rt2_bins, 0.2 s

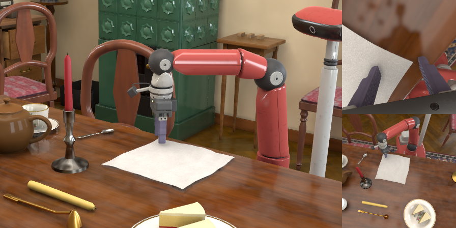R 237 -339 19, 1 1 -100, -93 -37 -1, 60. Camera 1806 -10 607, -93 -18 -31, -20 98 3

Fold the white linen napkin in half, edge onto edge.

0 128 128 123 128 128 128 117
